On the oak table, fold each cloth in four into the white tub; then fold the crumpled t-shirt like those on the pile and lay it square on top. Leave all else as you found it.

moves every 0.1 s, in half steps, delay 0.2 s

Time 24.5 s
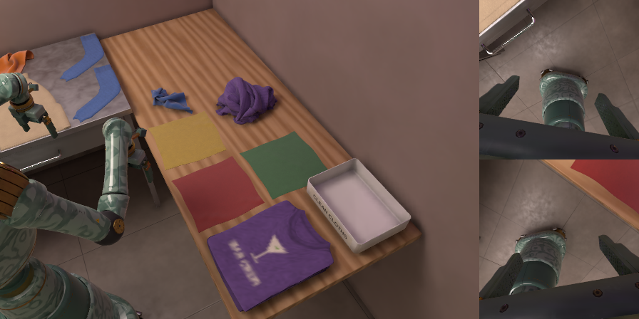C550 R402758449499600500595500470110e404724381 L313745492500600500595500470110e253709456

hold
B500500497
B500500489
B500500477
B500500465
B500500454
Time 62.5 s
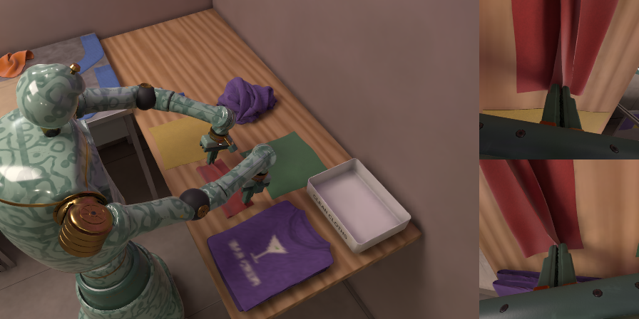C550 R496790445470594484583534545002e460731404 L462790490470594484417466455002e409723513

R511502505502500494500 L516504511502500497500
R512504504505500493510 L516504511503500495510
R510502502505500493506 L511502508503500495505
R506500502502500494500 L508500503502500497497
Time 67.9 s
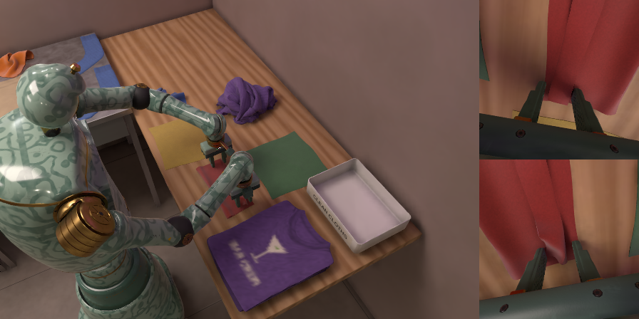C550 R494795447501600500588500547038e447752393 L470795494500600501412500453039e403727518

hold
hold
R500498500500500500494 L500500500500500500493
hold
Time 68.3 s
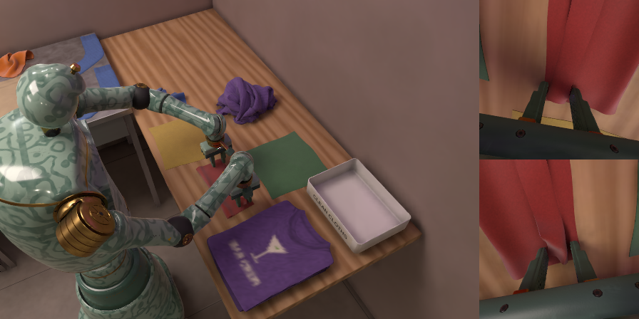C550 R494795447500600500588500547033e447752393 L470795494500600501412500453033e403726518

hold
R498500499500500500493 L498498499500500500495
hold
hold
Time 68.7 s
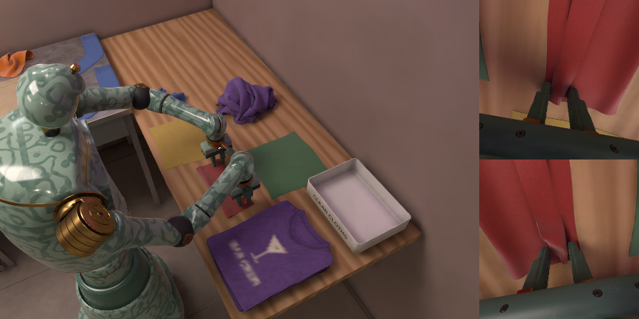C550 R494795447500600500588500547027e447752393 L470795494500600501412500453026e403727518

R500498500500500500495 L500500500500500500495
hold
hold
R498500499500500500495 L498498499500500500494
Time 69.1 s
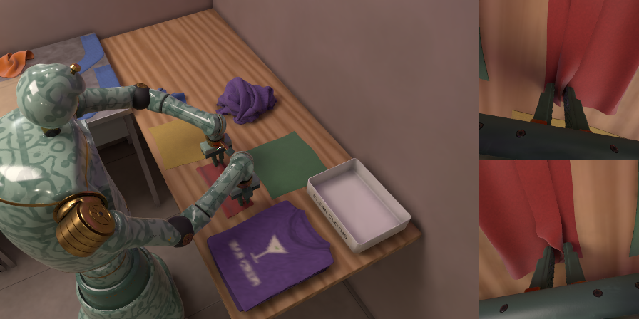C550 R494795447500600500588500548015e447752393 L470795494500600501412500453016e403726518

hold
hold
R500498500500500500497 L500500500500500500497
R500498500500500500497
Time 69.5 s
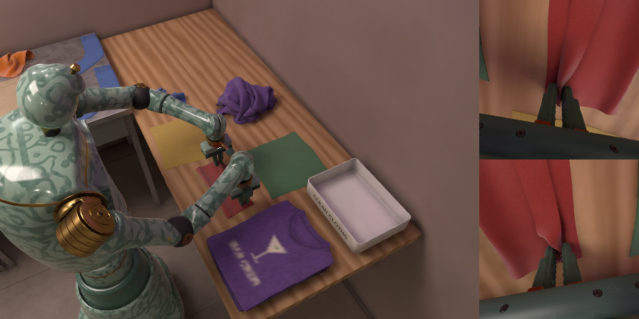C550 R494795447500600500588500548010e447752393 L470795494500600501412500453010e403726518

hold
R500500500500500500495
hold
L499502502500500500490
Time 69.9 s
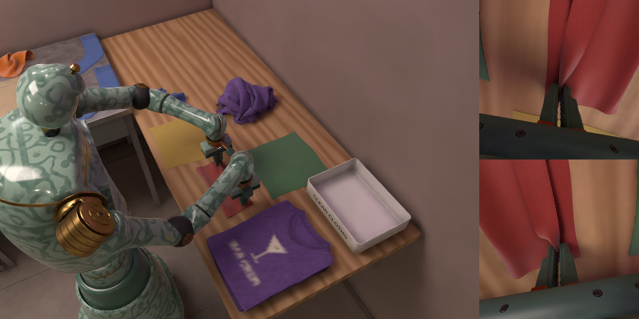C550 R494795447500600500588500548005e447751394 L470795494500600501412500453006e403726518

hold
hold
L499506502
hold
hold
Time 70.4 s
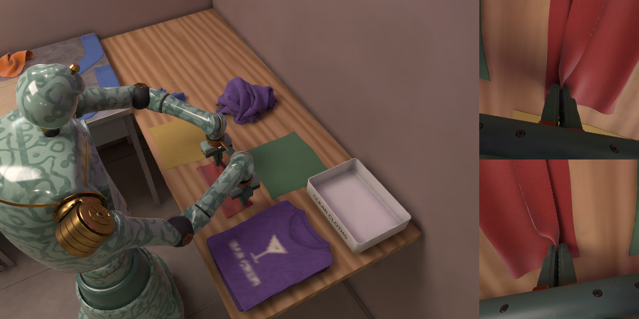C550 R494795447500600500588500548002e447751394 L470794493500600500412500453004e403726518

R497488498 L494494501
R492478497 L491484499
R491474496 L490478498
R491472496 L491474496
R492470494 L492472494
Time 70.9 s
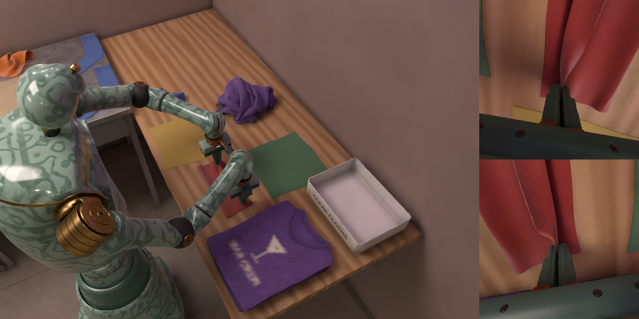C550 R493792447500600500588500548002e448752392 L469792493500600501412500453002e403725519

R492472494 L490472493
R491474496 L489472495
R491474496 L491474496
R491472496 L491474496
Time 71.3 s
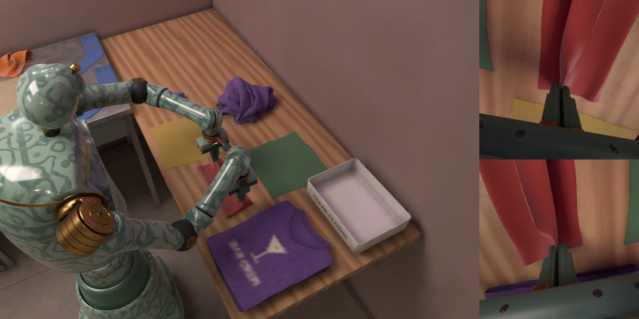C550 R491787446500600500588500548002e450751390 L467787492500600501412500453002e402723522

R491474496 L492474494
R495484497 L493482495
R497494498
hold
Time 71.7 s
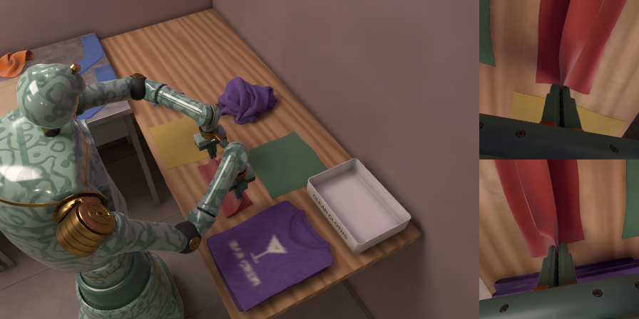C550 R490781445500600500588500548002e453750387 L465781491500600501412500453002e401720524

hold
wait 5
R498476496505500493500 L494476498502500494500
R493454493506500487500 L488454496506500487500
R490442490508500486500 L485444497508500486500
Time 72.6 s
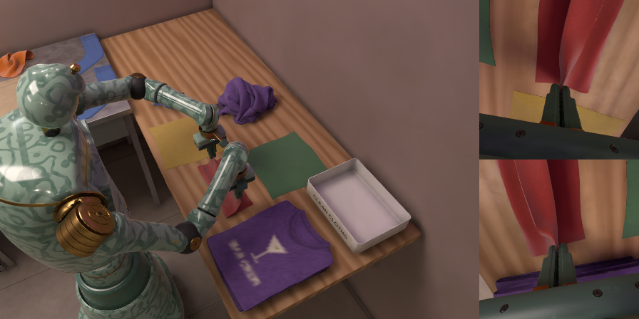C550 R489781445500600500588500548002e454750387 L465781491500600501412500453002e401720524

R490444490506500487500 L485444497508500486500
R491444491506500487500e532482469 L487444498508500489500
R491444491508500486500e536476469 L485446497508500489500
R488444489508500486500e536474466 L483444493508500486500
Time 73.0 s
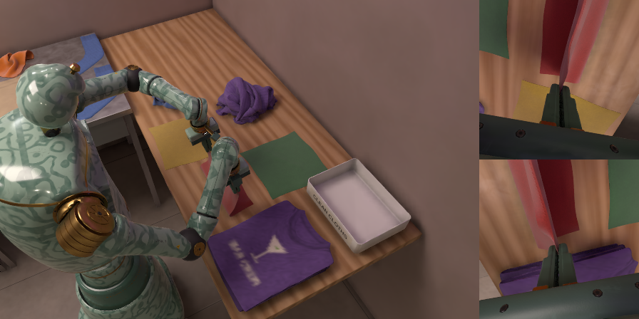C550 R488769443511599506587488547002e457749381 L462769491511599506413513453002e398715529

R485444490509500484500e535470468 L481446492509500484500
R484444489509500484500e533468470 L481446492510500485500
R484444489509500484500e533464474 L483446493510500485500
R484442489509500484500e533460477 L481446492509500484500
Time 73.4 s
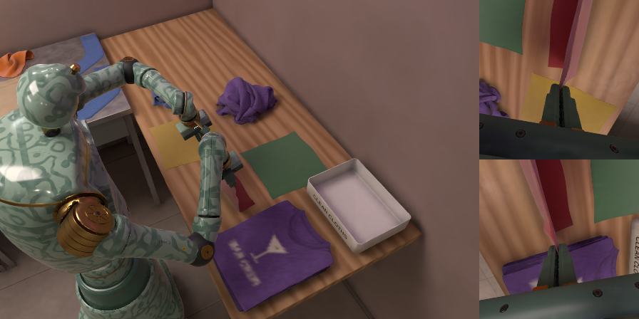C550 R485759441521597511585476546002e464744375 L459759489521597511414523454002e395709533

R482442490509500484500e534456480 L480446491510498482500
R478444487510500482500e532456479 L475446490511500484500
R473444483509502480500e532452479 L470446487513500482500
R469446481510502478500e531446480 L468446483512500479500
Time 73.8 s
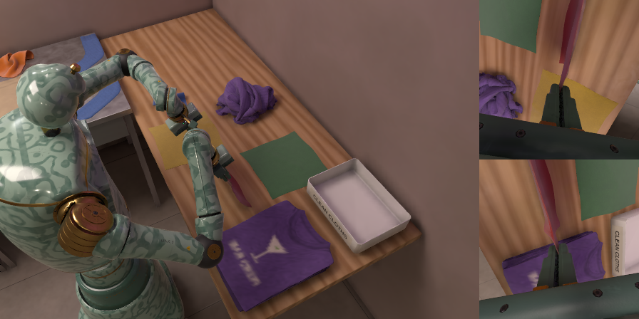C550 R481746439533592518581462544002e471736370 L455746487534592518419539456002e394702535

R471448482511500481500e529444483 L469450485511498481500
R481468489506500487500 L480470491507498490500
R493486495
hold
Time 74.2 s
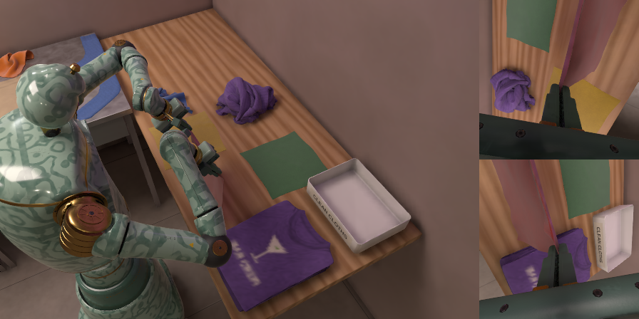C550 R475736435546585526575447541002e477726366 L449735484546585525425553460003e394693536

L500500503
hold
L499498502501500498500
L500500500
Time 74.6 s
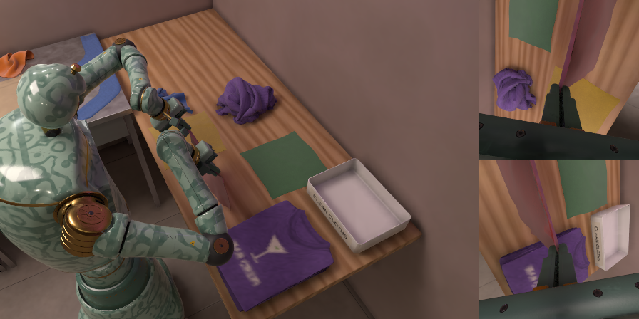C550 R475735435547585525574447541002e478723365 L449735484546585525425553460003e394692536

hold
hold
L499500502
hold
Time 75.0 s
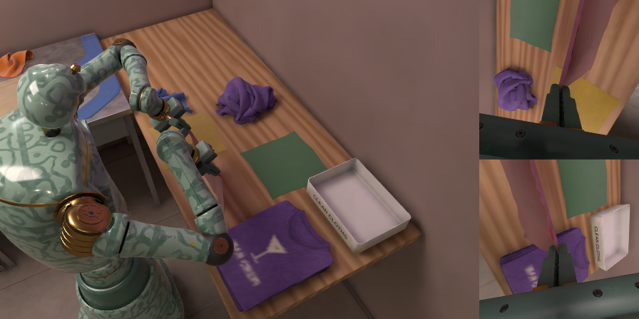C550 R475735435547585525574447541002e478723365 L449735484547584525426554460003e394692536

hold
hold
hold
hold
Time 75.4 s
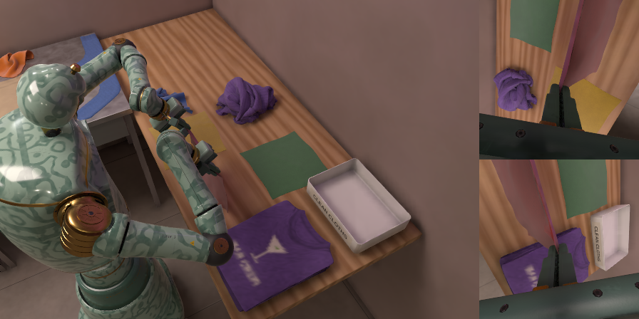C550 R475735435547585525574447541002e478723365 L449735484547584525426554460003e394692536

hold
hold
hold
hold
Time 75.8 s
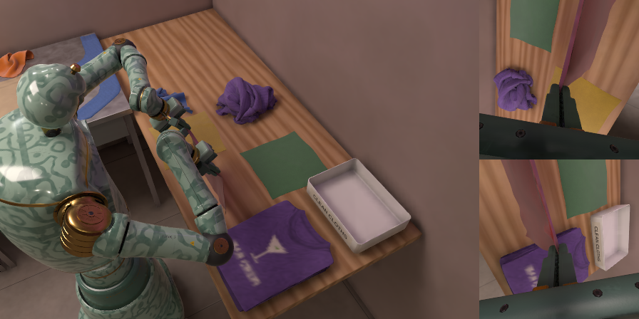C550 R475735435547585525574447541002e478723365 L449735484547584525426554460003e394692536

hold
hold
hold
hold
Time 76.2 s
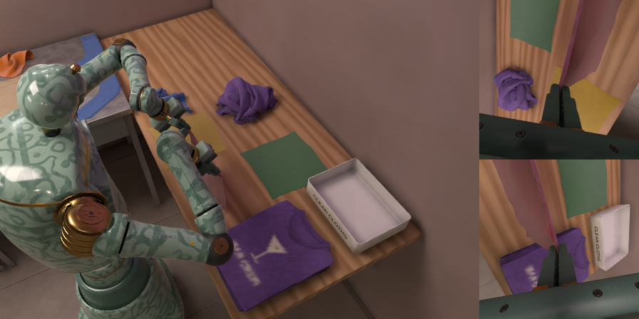C550 R475735435547585525574447541002e478723365 L449735484547584525426554460003e394692536

hold
hold
hold
hold
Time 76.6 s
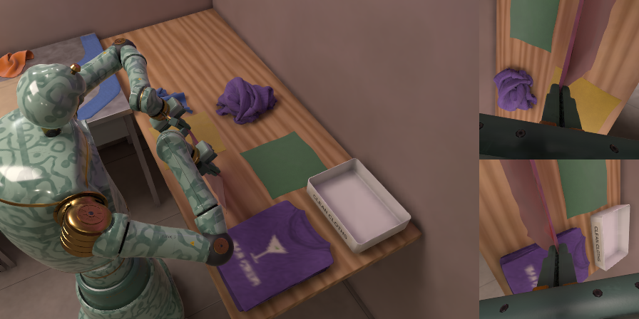C550 R475735435547585525574447541002e478723365 L449735484547584525426554460003e394692536

hold
hold
hold
hold
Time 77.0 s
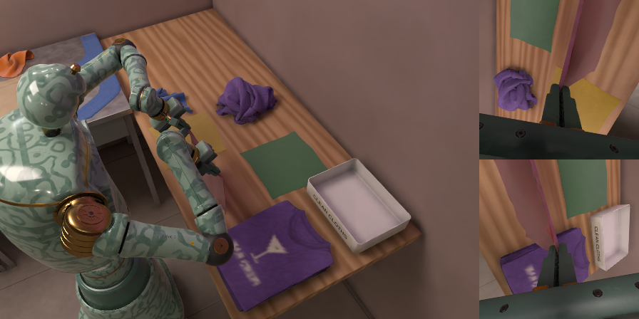C550 R475735435547585525574447541002e478723365 L449735484547584525426554460003e394692536

hold
hold
R508508503 L508510503
R514518508 L514520505
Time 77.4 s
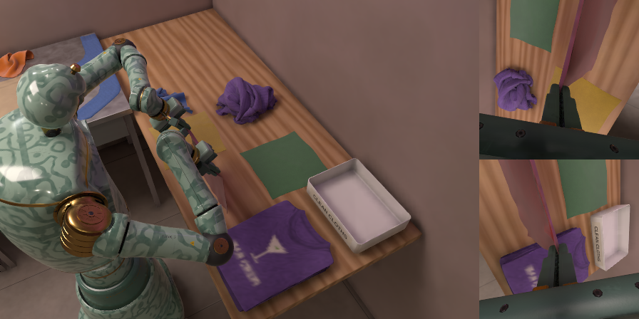C550 R475735435547585525574447541002e478723365 L449735484547584525426554460003e394692536

R518522510 L517524507
R518522510 L516524509
R519522511 L521522512
R525520513 L525520513
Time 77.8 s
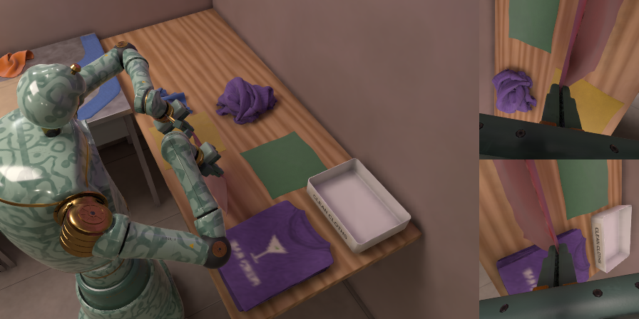C550 R477739437547585525575447541002e477727366 L452739485547585526425553460003e394695536

R528520512 L527520514
R527518514 L529518515
R527518514 L527518514
R529518515e487520505 L527518514
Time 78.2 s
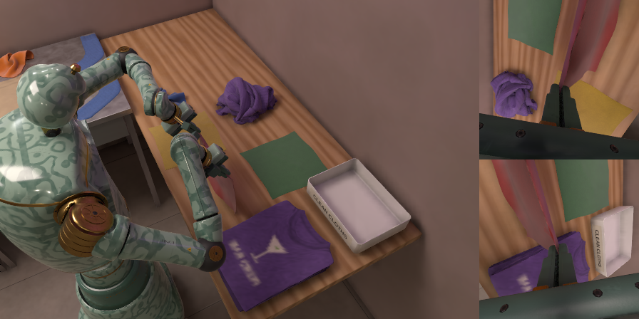C550 R483743440546585525575447541002e473734366 L457743488546585526425553460003e394700535

R529522515 L529522515
R527524514 L529524515
R527524514 L529526515
R527524514 L529524515e500528493
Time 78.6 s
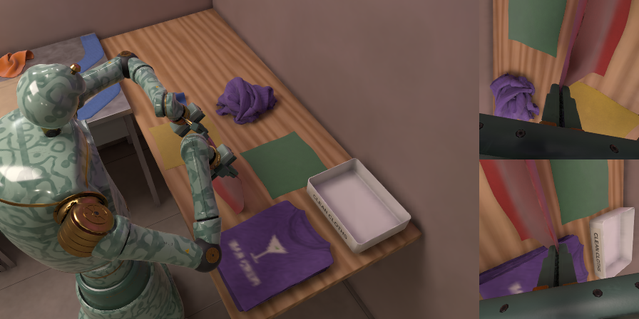C550 R489748443546585525575447541002e470738368 L463748491546585526425553460002e394704535

R529526515e469532520 L529526515
R529526515e468532521 L527526514
R527526514e467530523 L529526515
R527524514e466528525 L529524515
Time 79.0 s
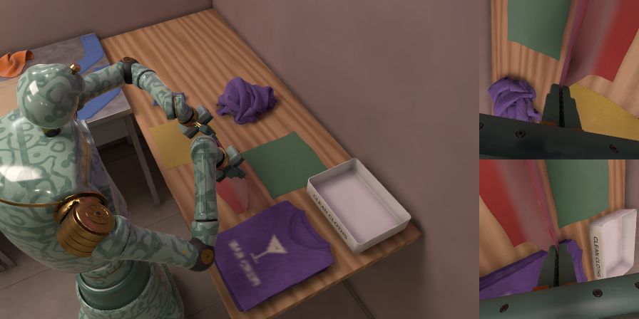C550 R494754446546585525575447540002e465744371 L469753494546585526425553460002e394709533

R527528514e462530530 L527526514
R527530514e462528530 L525530513
R525532513e468520524 L524532514
R525530513 L526530516
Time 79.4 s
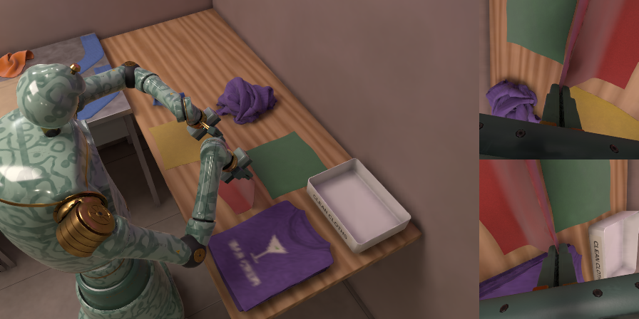C550 R500759449546585525575447540002e458750377 L475759497546585526425553460002e395713532

R525530513 L525530513
R525530513 L525532513
R525530513500500500500e480508522 L525532513
R522528513e475508529 L524530512
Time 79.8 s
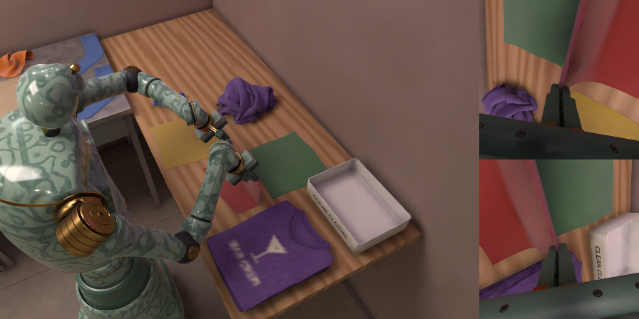C550 R506766452547585525575447540002e452753381 L480766500546585526425553460002e396716530

R514518508e481506521 L514518508
hold
hold
hold
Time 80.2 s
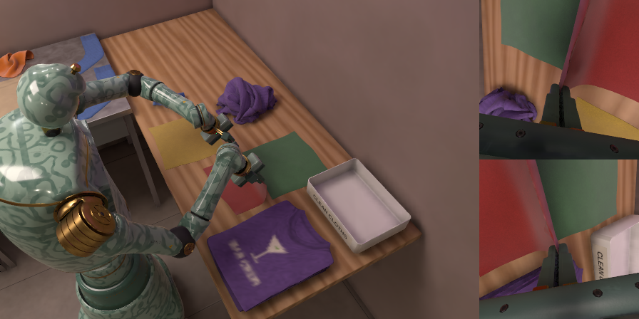C550 R510771455546585525575447540002e448754386 L484771502546585526425553460002e398719527

L500500500
hold
R495500497499500502500 L493502495498500503500
R487504491495500507500 L482504487496500509500
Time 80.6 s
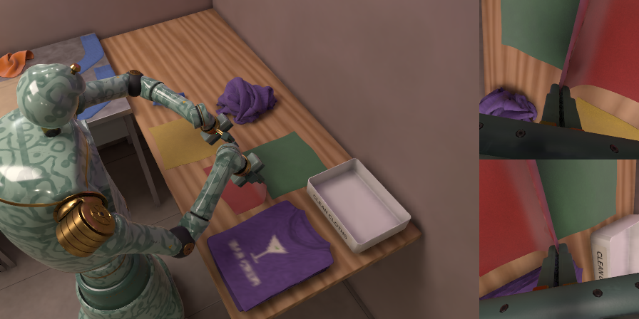C550 R510771455547585525575447540002e448754386 L484771502547585526425553460002e398719527

R480506486494500513500 L474506484494500513500
R478508482491500516500 L472508480492500514500
R477510484491500516500e503498502 L473510483492500514500
R476512486491500516500e498500506 L474512484491500516500
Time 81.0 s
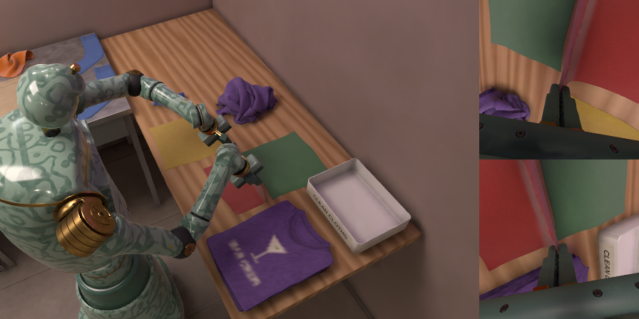C550 R507773453541588522578453542002e449754385 L481772500541588522422547458002e398719527

R475514487491500516500e500498503 L475514487491500516500
R476514486491500516500 L475514487491500516500
R476514486491500516500 L473516486493500517500
R476514486491500516500 L473516486493500517500
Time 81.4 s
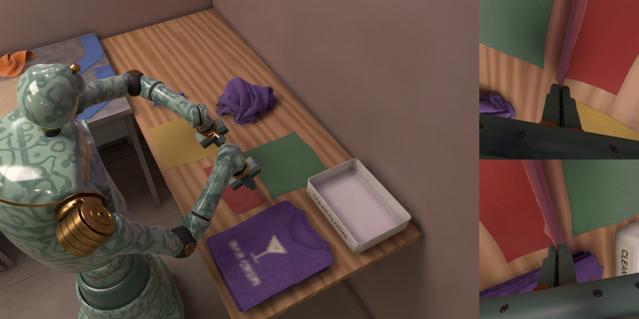C550 R502775450531594517582465545002e449754386 L475775497531594517418535456002e398719527

R478518487491500516500 L475518487491500516500
R478526487490500518500 L476524488490500518500
R476530488489500519500 L476528488491500520500
R475530487489500519500 L476530488491500520500
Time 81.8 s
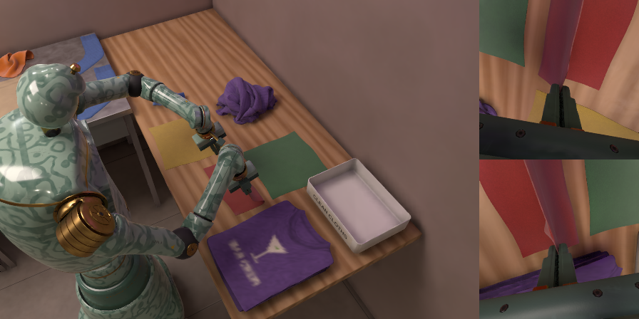C550 R497779447520597511586477547002e451753384 L470779494520597511414523454002e398719527

R479528488491500516500 L480530491490500518500
R487526491492500514500 L486526492492500514500
R489526495494500513500 L489524495495500511500
R491524496495500511500 L491524496495500511500
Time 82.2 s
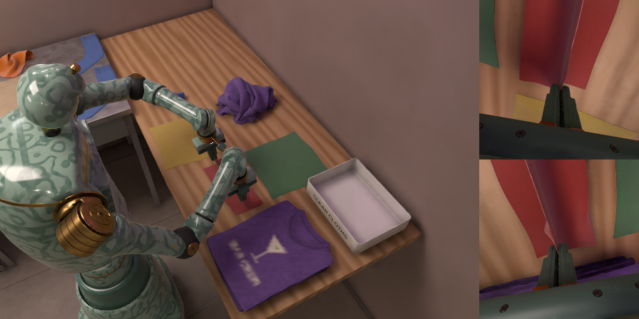C550 R493786444508600504588492548002e452752384 L466786492507600504412508453002e399721525

R493518495497500508500 L492520497
R497508498 L495508497498500503500
hold
hold
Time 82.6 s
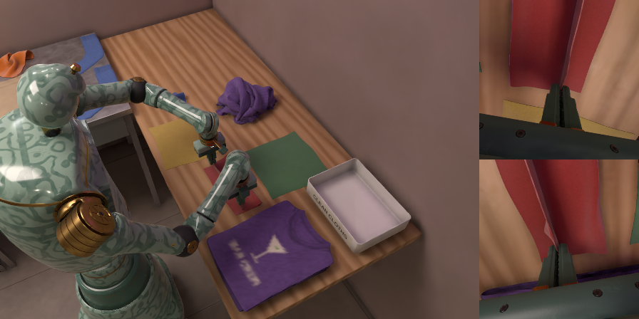C550 R491790444500600501588499548002e451752386 L464790491501600501412501453002e400723523

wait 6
R500498497499500502500 L499500502
hold
hold
hold
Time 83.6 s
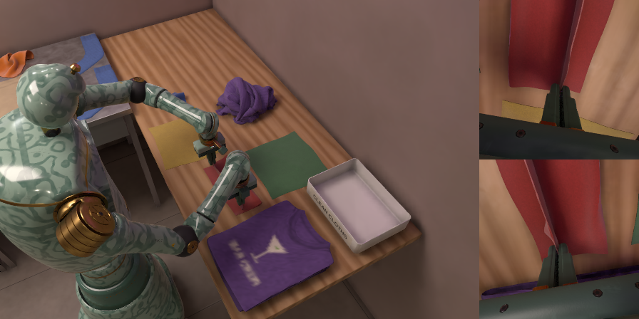C550 R491790444500600500588500548002e451752386 L464790491500600500412500453002e400723523

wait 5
R493500495 L492498497
R489500495500500500510 L487498494502500501510
R489498495 L489498495
R492498497500500500512 L495498497500500500512
R495498497 L497498498
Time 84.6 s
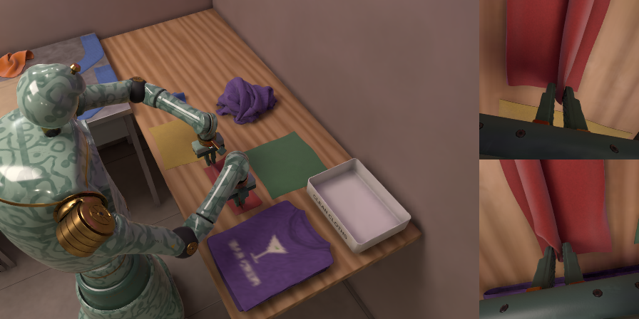C550 R490790443500600500588500548012e451753385 L463790490500600501412500453012e400723523

R497498498500500500513e506498492 L495498497500500500513
R497496498 L495496497
R497494498500500500512 L497494498500500500512
R496494499 L497494500
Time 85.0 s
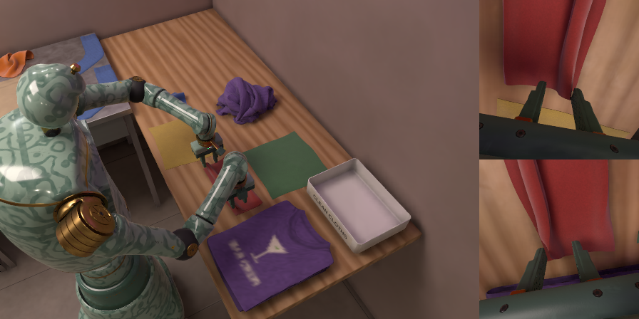C550 R489790442500600500588499548038e451753384 L462790490500600501412501453038e399723524

R497490500 L498492499
R498480499 L498480499
R498468499 L498466499
R500460500 L498460499
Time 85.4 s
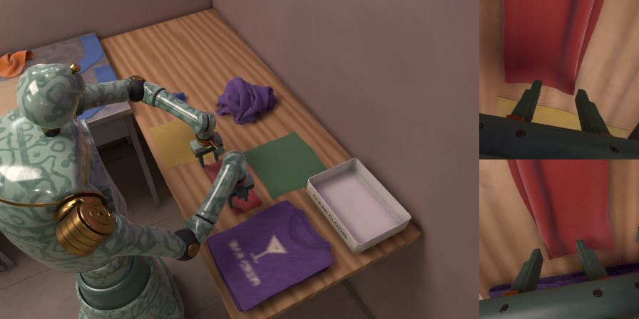C550 R489789442500600500588500548050e452753383 L462789490500600501412501453050e399723524

R500458500 L498460499
R501460498 L498460499
R498462499 L500462500
R498476499 L500476500
